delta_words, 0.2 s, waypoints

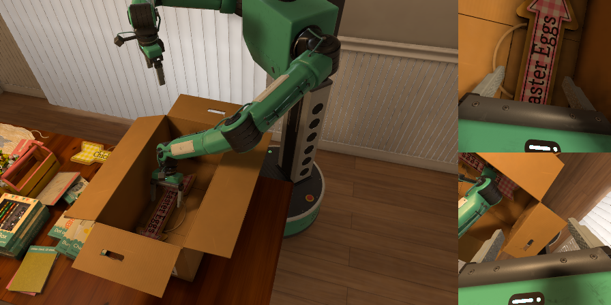R -281 689 1005, 0 100 0, -48 0 88, 110. L -281 1105 744, -14 87 -47, -96 0 28, 100. Camera 1160, -2 74 67, 100 3 0

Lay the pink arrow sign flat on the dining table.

R right 1 L left 1 near 2
